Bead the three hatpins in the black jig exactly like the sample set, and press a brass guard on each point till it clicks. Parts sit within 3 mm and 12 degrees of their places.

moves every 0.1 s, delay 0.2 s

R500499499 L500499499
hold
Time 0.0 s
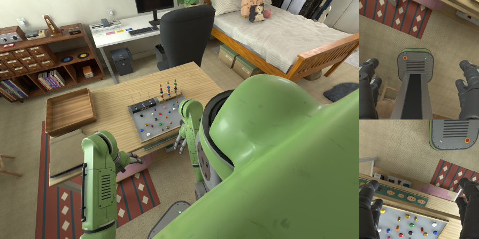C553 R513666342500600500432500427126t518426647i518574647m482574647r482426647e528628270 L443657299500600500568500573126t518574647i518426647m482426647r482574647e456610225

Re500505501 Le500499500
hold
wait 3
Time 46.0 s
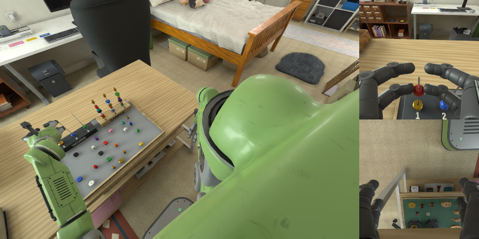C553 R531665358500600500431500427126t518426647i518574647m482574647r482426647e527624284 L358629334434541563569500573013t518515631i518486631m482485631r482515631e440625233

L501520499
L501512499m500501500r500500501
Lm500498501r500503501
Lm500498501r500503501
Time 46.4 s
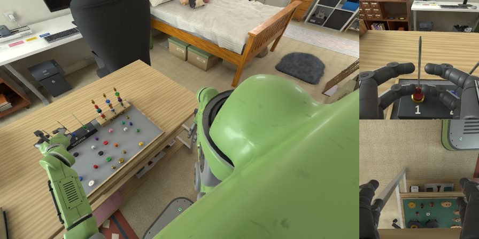C553 R531665358500600500431500427126t518426647i518574647m482574647r482426647e527624284 L358642335434541563569500573013t518515631i518486631m482488629r482511629e442628231

Lr500503501
Lm500499501
L500501498t500502500i500497500m500497501r500504501
L502500497t500508500i500491500m500491500r500510500
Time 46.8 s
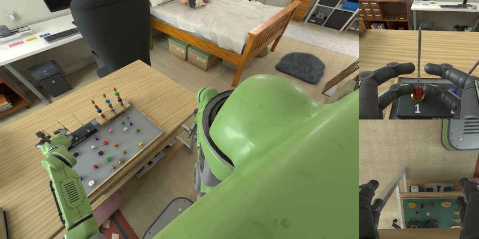C553 R531665358500600500431500427126t518426647i518574647m482574647r482426647e527624284 L358643335434541563569500573013t518515631i518486631m482485630r482515631e441628231

L505498494t500511502i500489500m500486500r500514500
L512496488t500509501i500491500m500490499r500509499
L520497481m500496500r500504500
L528497473t500501499
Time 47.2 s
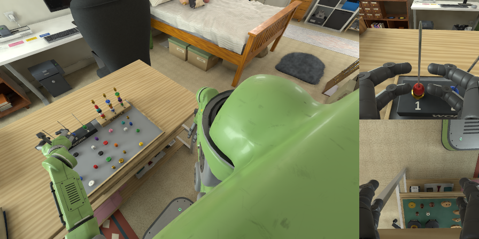C553 R531665358500600500431500427126t518426647i518574647m482574647r482426647e527624284 L359643333434541563569500573026t518522631i518479631m482478631r482523631e442629230

L534498467r500499500
L538499465t500500499
L539500464
L539501464
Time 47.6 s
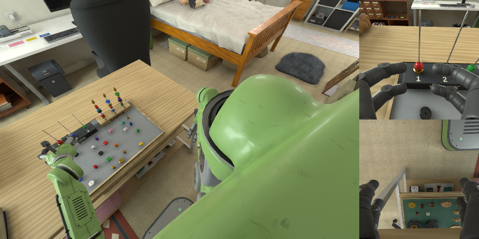C553 R531665358500600500431500427126t518426647i518574647m482574647r482426647e527624284 L371643323434541563569500572036t518526631i518474631m482474631r482527631e451632218

L539502464
L539504464
L538506465
L534509468
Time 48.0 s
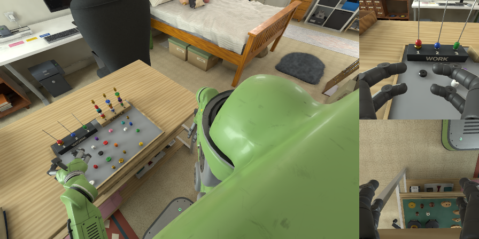C553 R531665358500600500431500427126t518426647i518574647m482574647r482426647e527624285 L388643307434541563569500572036t518526630i518474631m482474631r482526631e462633199

L528511473
L519512483
L510511492
L503507497
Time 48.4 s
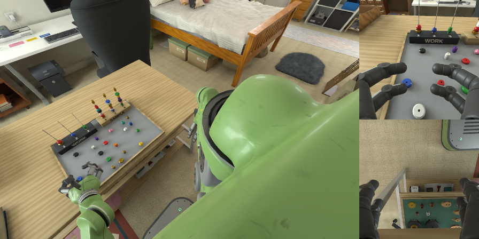C553 R531665358500600500431500427126t518426647i518574647m482574647r482426647e527624285 L402646293434541563569500573036t518526630i518474631m482474631r482526631e466630181

hold
hold
hold
L501508499t500495500i500506500m500506500r500494500
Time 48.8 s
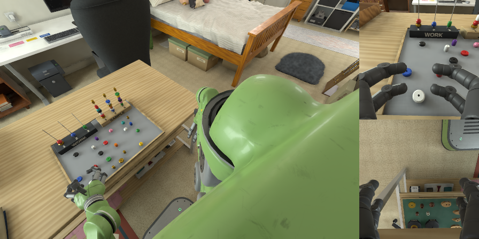C553 R531665358500600500431500427126t518426647i518574647m482574647r482426647e527624285 L405650291434541563569500573036t518526630i518474631m482474631r482526631e466630178

L501517499t500489500i500512500m500512500r500489500
L500517499t500494500i500506500m500506500r500494500
L500512500t500499499i500503498m500503498r500497498
L500506500t500503500i500502500m500502500r500498500
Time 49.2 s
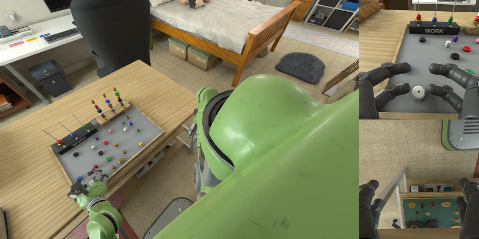C553 R531665358500600500431500427126t518426647i518574647m482574647r482426647e527624285 L405654291434541563569500573022t518519631i518481631m482481631r482520631e466630177

Lt500499500i500504500m500501500r500495500
Lt500497501m500500501r500501501
L500501499t500495500
Lt500499500m500502499r500498499
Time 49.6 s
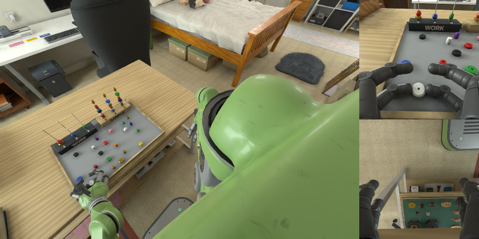C553 R531665358500600500431500427126t518426647i518574647m482574647r482426647e527624285 L405656291434541563569500573019t518519630i518484631m482482631r482518631e466631178

Lt500499499i500503498m500505498r500494498
Li500503498m500505498
Lt500499499i500504498m500506498r500494498
hold
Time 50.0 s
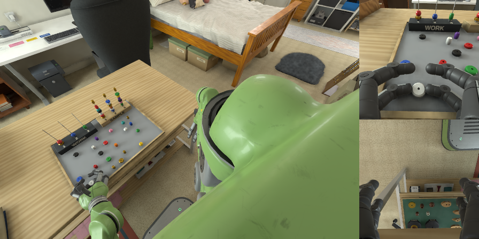C553 R531665358500600500431500427126t518426647i518574647m482574647r482426647e527624285 L405656291434541563569500573013t518516630i518487630m482482630r482517630e466631177

L500499499
L500495499m500505498
L499485500
L498474502
